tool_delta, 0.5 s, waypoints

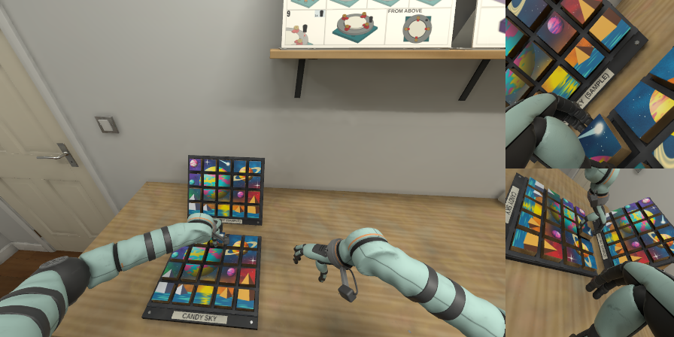R 155 519 269, 0 100 -1, -71 1 70, 61, tips 12 2 105, 18 76 105, 3 76 105. L -136 620 442, 0 100 0, -8 0 -100, 45, tips 12 -9 104, 17 -66 105, 3 -67 106. Base. Head 4 32. Camera 664, 0 56 83, 100 0 0

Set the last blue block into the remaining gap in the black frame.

R500500500500500500501t500500500i500500500m500500500 L500499514500500500486t500495500i500503500m500502500 E500500
